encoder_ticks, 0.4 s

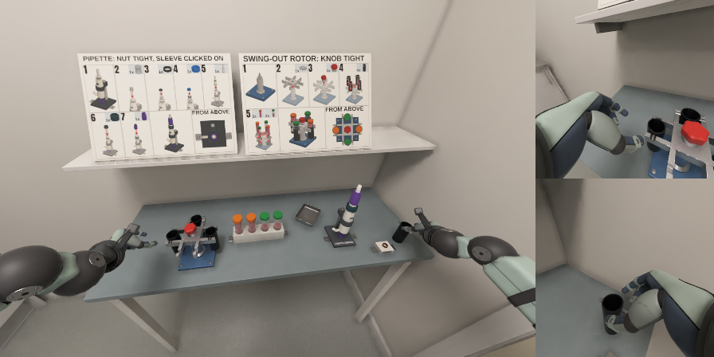R joints 130 106 55 102 45 40 -12, 450 -617 96, 69 5 -72, 7 -100 0, 30, tips 13 11 104, 13 70 106, 5 37 62, -8 34 55. L joints 138 60 47 129 55 32 29, 522 251 176, 47 -46 -75, -70 -71 -1, 26, tips 12 -13 104, 12 -67 105, 5 -36 62, -8 -33 55. Torso joints 641. Base. Head -12 35. Camera 139 -19 612, 80 -17 -58, -21 -98 0
3525,3257,2677,3211,2559,2504,1911,30,13,11,104,13,70,106,5,37,62,-8,34,55,3623,2728,2581,3521,2670,2410,2383,26,12,-13,104,12,-67,105,5,-36,62,-8,-33,55,641,0,0,2048,1912,2447

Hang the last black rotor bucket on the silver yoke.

3517,3229,2635,3192,2512,2499,1919,20,13,17,104,13,62,105,5,37,63,-8,34,55,3623,2729,2581,3522,2670,2410,2384,26,12,-13,104,12,-66,105,5,-36,62,-8,-34,55,641,0,0,2048,1911,2449
